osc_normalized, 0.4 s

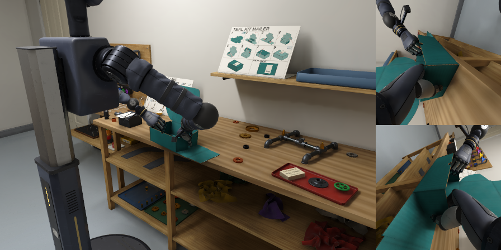R 520 -113 816, 54 -3 -84, 14 99 5, 0, tips 18 35 123, 21 45 124, 4 45 125, -13 51 121, -27 53 109. L 539 137 819, 62 -9 -78, 16 99 1, 4, tips 15 -49 123, 21 -68 124, 4 -68 124, -12 -67 120, -28 -72 109. Base. Camera -461 -1004 1381, 70 64 -33, 67 -74 -1

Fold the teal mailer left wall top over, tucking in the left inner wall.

[-0.010, 0.014, -0.034, -0.024, -0.114, 0.002, 1.00, 0.004, 0.029, -0.014, 0.000, -0.009, 0.000, -0.004, -0.010, -0.011, 0.000, 0.000, 0.000, 0.000, 0.000, 0.000, 0.000, 0.000, 0.000, 0.000, 0.000, 0.000, 1.00, 0.000, 0.000, 0.000, 0.000, 0.000, 0.000, 0.000, 0.000, 0.000, -0.001, 0.006, -0.001, 0.000, 0.000, 0.000, 0.000, 0.000, 0.000]
